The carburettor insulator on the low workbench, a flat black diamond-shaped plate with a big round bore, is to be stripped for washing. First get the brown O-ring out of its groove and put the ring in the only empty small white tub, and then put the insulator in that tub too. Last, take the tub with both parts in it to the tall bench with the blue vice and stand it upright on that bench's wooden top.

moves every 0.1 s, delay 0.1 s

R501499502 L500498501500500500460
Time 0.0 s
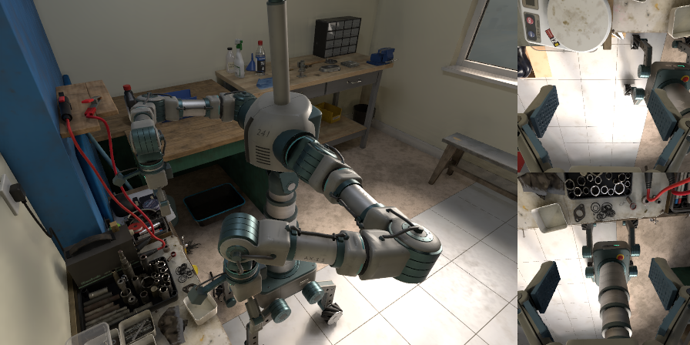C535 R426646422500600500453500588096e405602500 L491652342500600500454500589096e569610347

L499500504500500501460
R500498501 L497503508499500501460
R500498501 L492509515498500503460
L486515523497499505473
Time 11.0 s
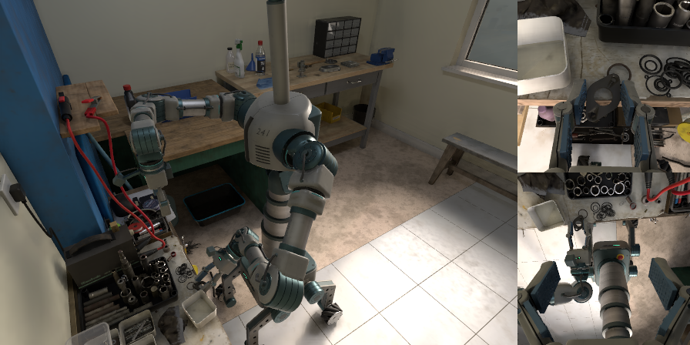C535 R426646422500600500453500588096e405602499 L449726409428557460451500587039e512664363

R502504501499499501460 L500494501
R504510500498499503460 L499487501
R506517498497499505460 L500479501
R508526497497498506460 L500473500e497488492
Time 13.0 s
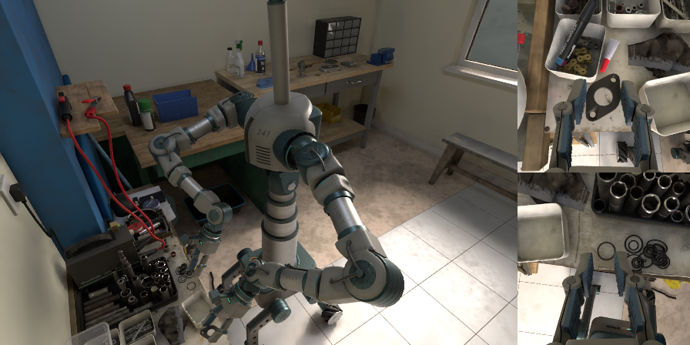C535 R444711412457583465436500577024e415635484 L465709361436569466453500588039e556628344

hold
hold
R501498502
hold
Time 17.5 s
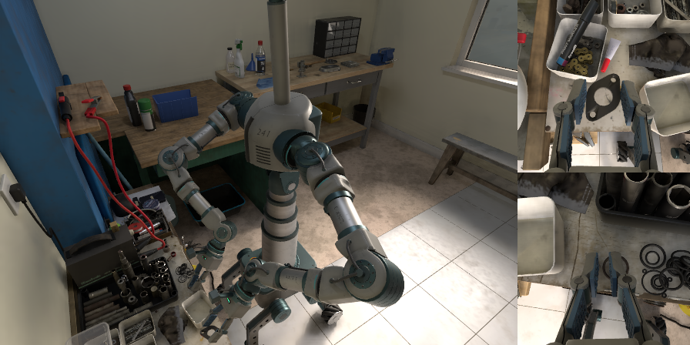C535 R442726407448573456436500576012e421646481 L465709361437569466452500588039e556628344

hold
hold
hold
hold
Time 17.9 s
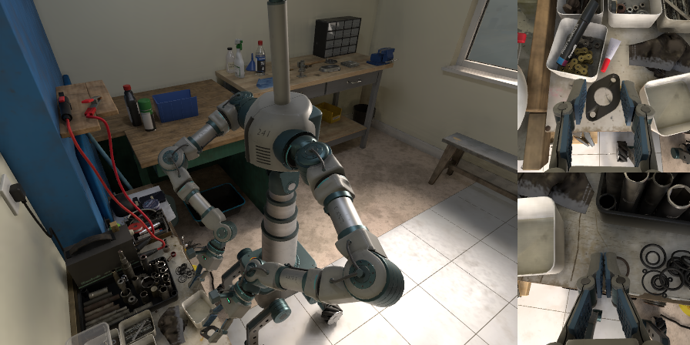C535 R442726407448573456436500576001e421646481 L465709361437569466452500588039e556628344

R500496501
R500492501
R500484501
R501478501
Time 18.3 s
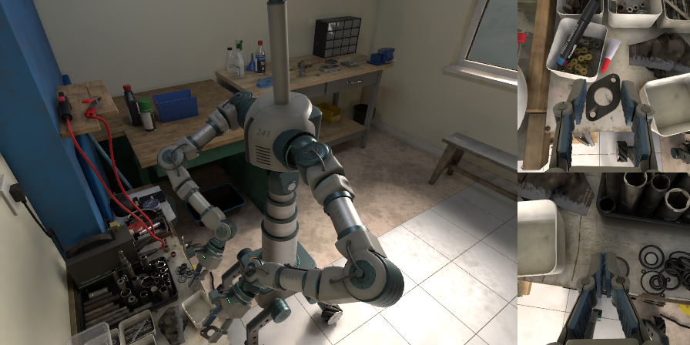C535 R441724407448573456436500576001e421645481 L465709361437569466453500588039e556628344

R502473498
R504472493
R507476486500499501500
R511483480
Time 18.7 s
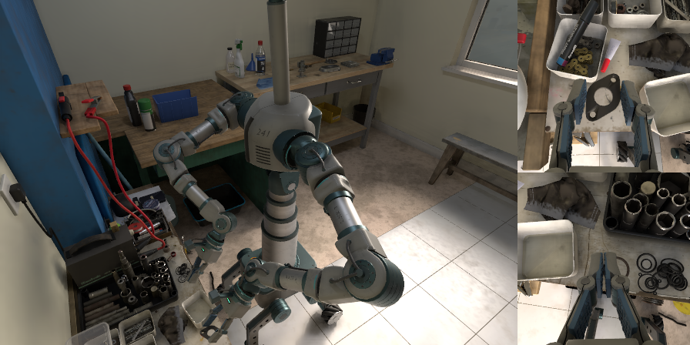C535 R443713405448573456435500576001e419639480 L465709361437569466452500588039e556628344

R515490473500498500500
R516495470
R515497473499498500500
R513498478
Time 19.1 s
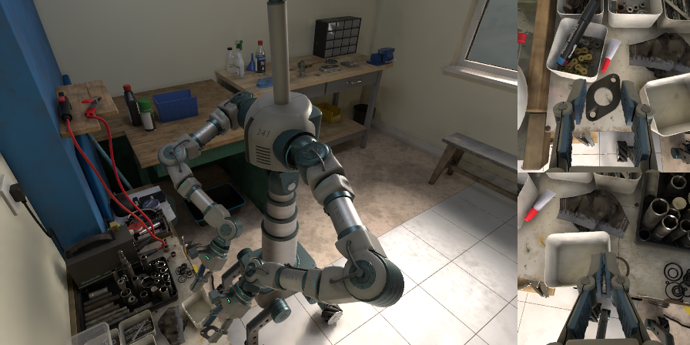C535 R449710393449573455434499575001e425637472 L465709361437569466452500588039e556628344

R509498486
R505498492499499500500
R502498497
hold
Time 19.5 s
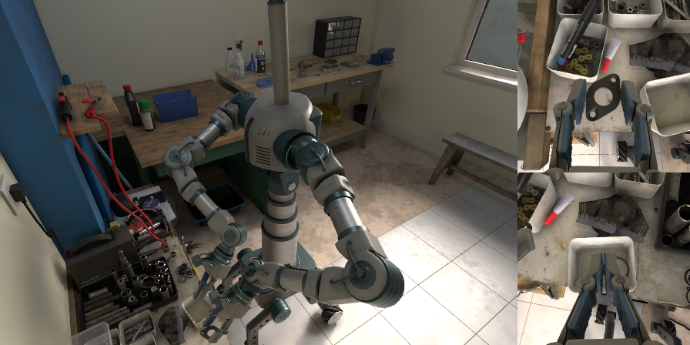C535 R452710387449573454433500574001e431638468 L465709361437569466452500588039e556628344

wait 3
R500498502
R500497503
hold
hold
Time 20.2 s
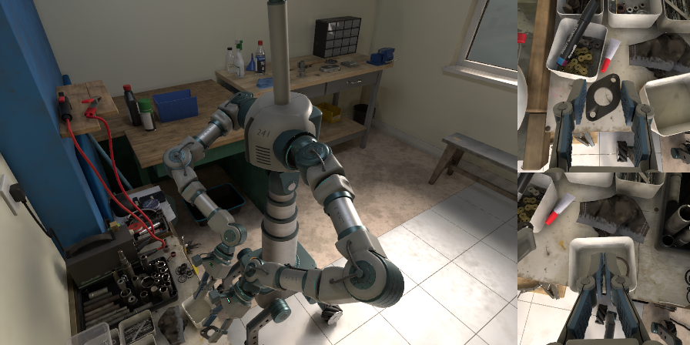C535 R452709387450573454433500574001e430638468 L465709361437569466453500588039e556628344

hold
R499501500
R497503499
R495508498
R493512497
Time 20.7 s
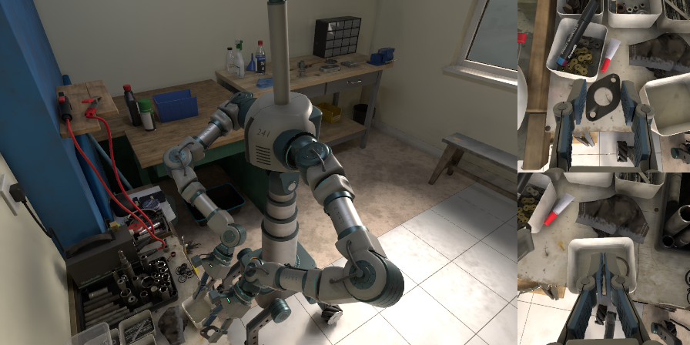C535 R451710387450573454433500574001e431638468 L465709361437569466452500588039e556628344

R494516498500500500500
R496518499
R498517500
R499514501500500500500
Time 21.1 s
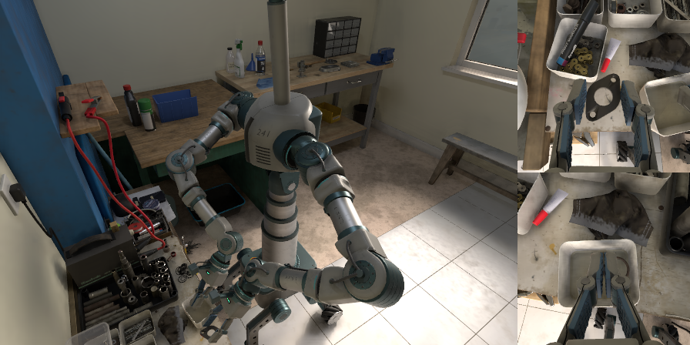C535 R449718385449573454433500574001e433642468 L465709361437569466452500588039e556628344

R501510502
R501505502500500500510
R500501501500500500508
R500499501
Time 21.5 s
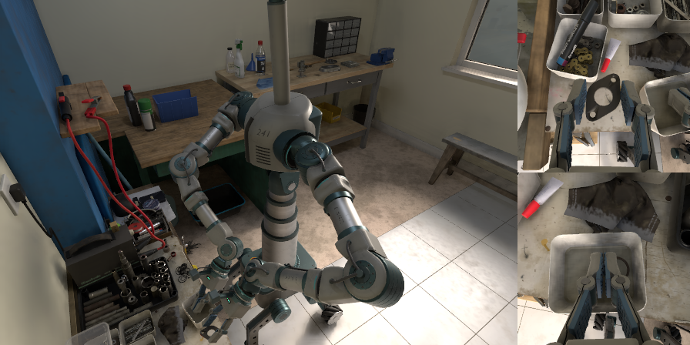C535 R449723385449573454433500574001e434645468 L465709361437569466452500588039e556628344

hold
hold
R500495501
R500490501
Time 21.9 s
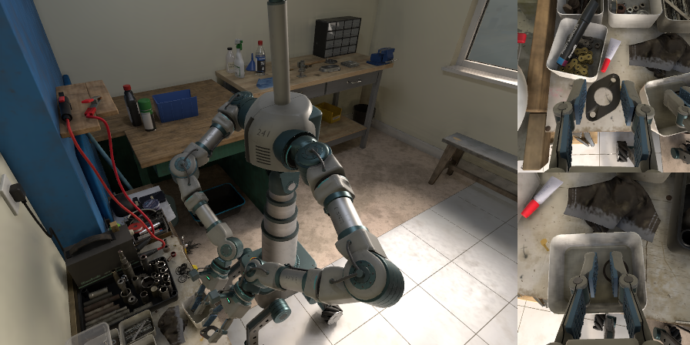C535 R449723385449573454433500574014e434645468 L465709361437569466452500588039e556628344

R500482501e496494501
R500474502
R499467504501501499500
R498462508502501498500
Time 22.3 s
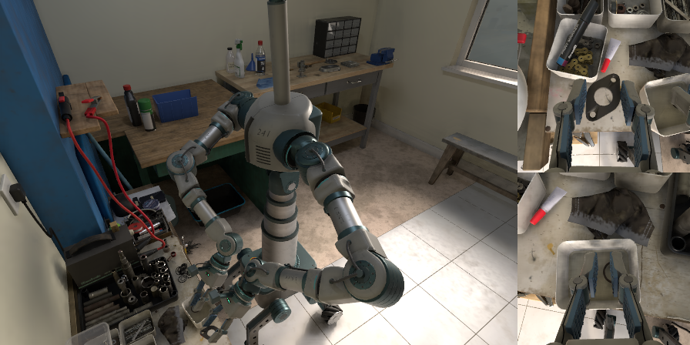C535 R448716385450573454433500574014e432642468 L465709361437569466453500588039e556628344

R495460515504502496500
R493459521506503493500
R490459528508504491500 L500498502
R489460532509505490500 L499498503
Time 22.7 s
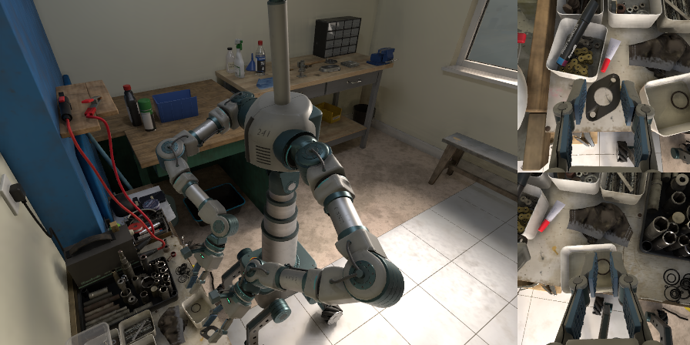C535 R447700391453579460435500576014e424631472 L465709361437569466453500588039e556628344

R488460535509505489500e477480525 L497498507500498499500
R488460535509505488500e478482527 L495498513500496499500
R488460536509506488500e481482527 L491498519501495499500
R488460536510506488500 L489499524501494498500
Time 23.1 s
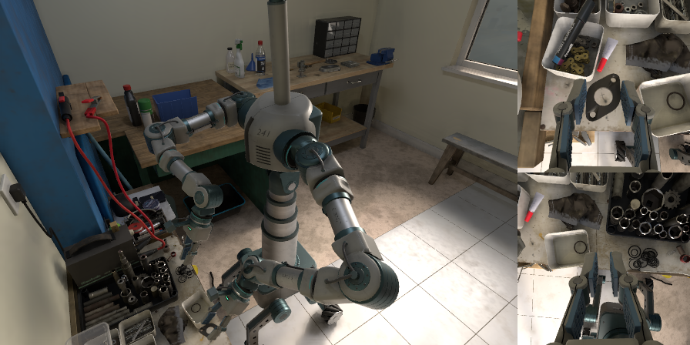C535 R442683405465590473440501580014e413621483 L464709363438570464450500587039e552630344

R488460535509505488500 L488499527501493498500
R488461536509505487500 L487499529501493498500
R488461536509505487500 L487499529502493498500
R488461535508505487500 L487499529502492497500e459514507
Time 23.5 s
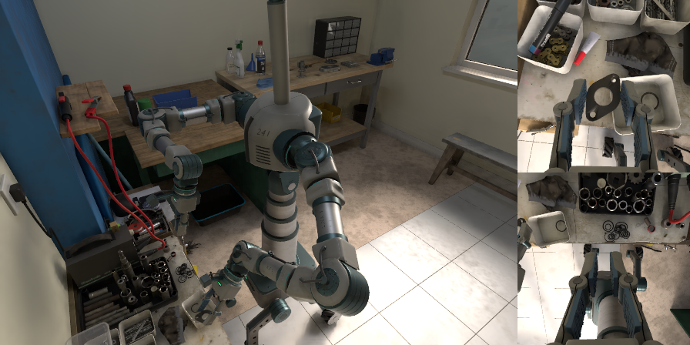C535 R436666420480597487446501584014e406613497 L458709374444572460442500582039e538636344

R490466530507505489500 L489499525501493498500e463512508
R492472526506504491500 L491499521501495498500e471510508
R495480518505503493500 L494499514501497499500
R498487511503502496500 L496498509501498500500
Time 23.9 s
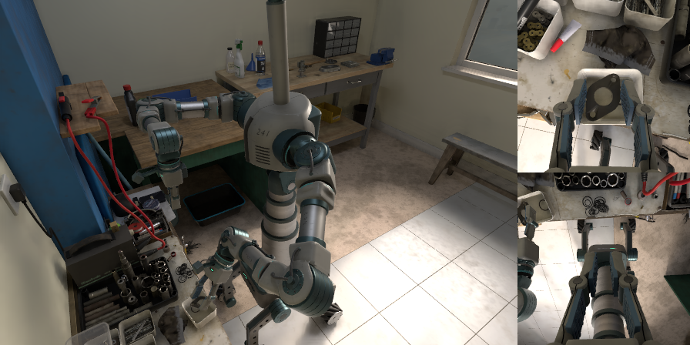C535 R431652433496600497452501588014e402608508 L453710384450575456434500575039e523641348

R500494505
R500498502501500499500
hold
hold
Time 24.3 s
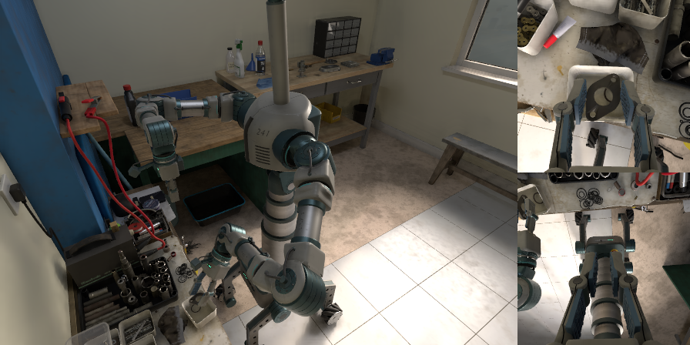C535 R431649436500600500453500588014e401607510 L452709386451575456433500574039e520642349

L500501500
L499504499
L498508498
L498512497
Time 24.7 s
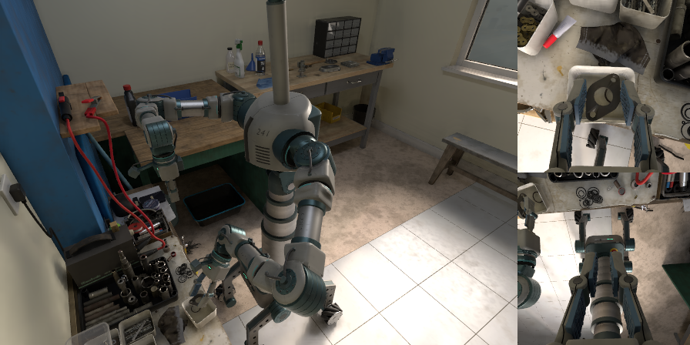C535 R431649436500600500453500588014e401607509 L452711386451575456433500574039e521643349

L499516498
L500518500
L501516501e496506503
L501512501
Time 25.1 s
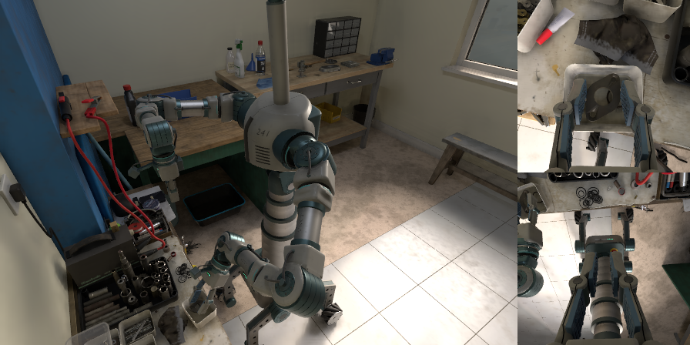C535 R431649436500600500453500588014e401607509 L451718385451575456433500574039e521646350

L500507502
L500504501
L501502501
L501500501500500500510
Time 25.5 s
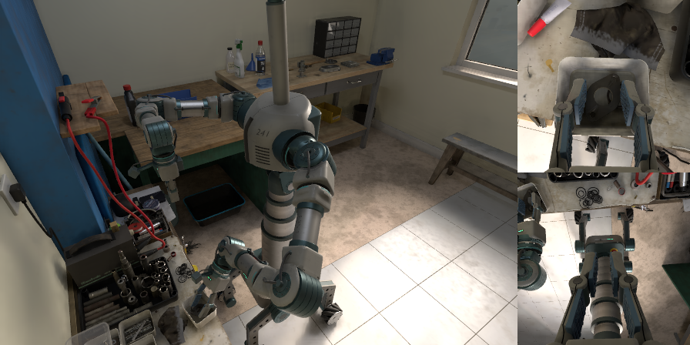C535 R431649436500600500453500588014e401607509 L451723385451575456433500574039e520648351

L500499501499500500506
hold
hold
hold
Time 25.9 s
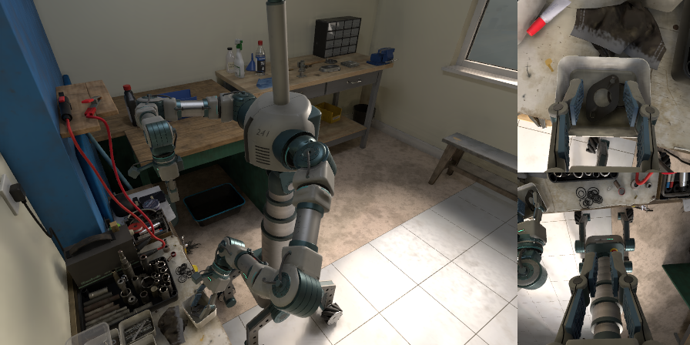C535 R431649436500600500453500588014e401607509 L451723385451575456433500574045e519648351

hold
L501495501
L501492501
L500486501
L500481501
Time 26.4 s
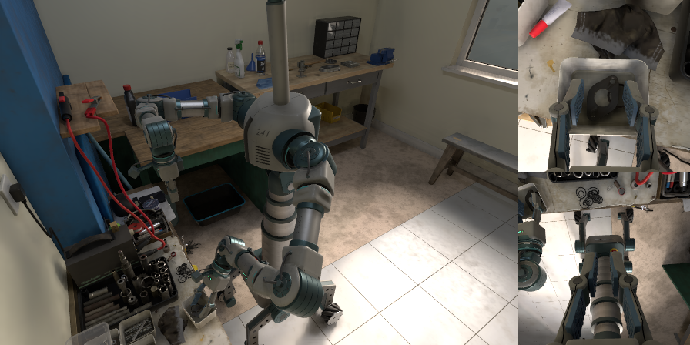C535 R431649436500600500453500588014e401607509 L451721385451575456433500574045e520648351

L501478500501500499500
L502479499502500499485e504486494
L507484495504500498500e511484492
L513490491506500497500e520484491
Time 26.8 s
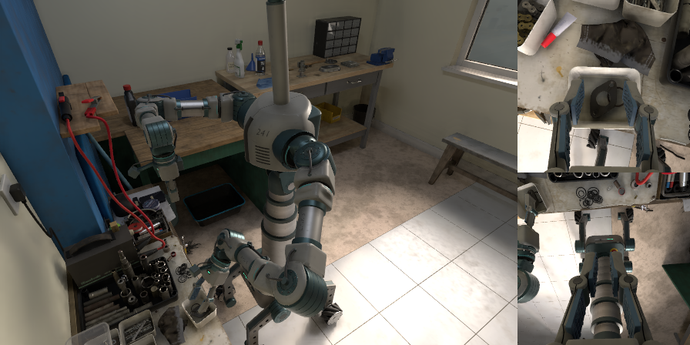C535 R431649436500600500453500588014e401607509 L452713384452577458433499574040e521643349

L518494487509501496500e529481490
L519497485510501495500
L515498489508500496500
L509498494505500498500
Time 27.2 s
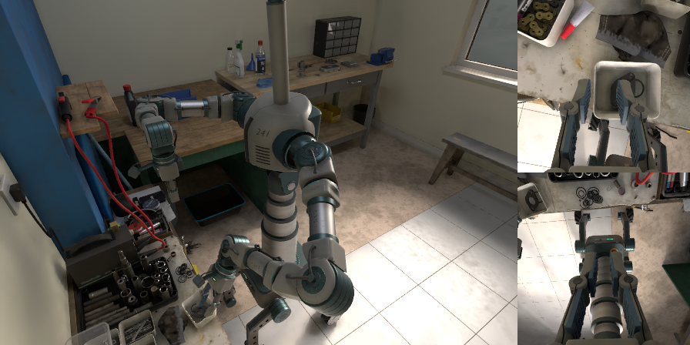C535 R431649436500600500453500588014e401607509 L459711378457584468433494574030e533635344

hold
L502498500501500499500
hold
L500499501
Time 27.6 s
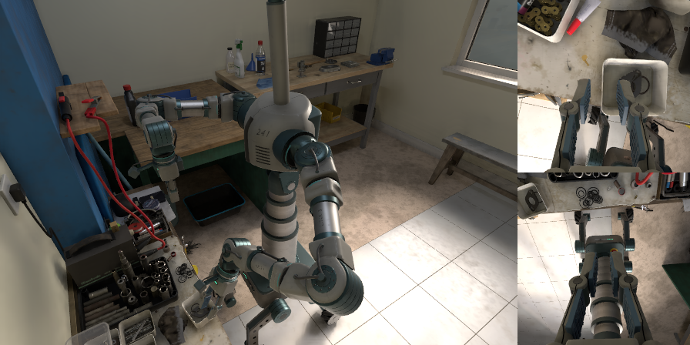C535 R431649436500600500453500588014e401607510 L461711377458586472433492574030e537633344

hold
L499501500
L497504499
L495510499
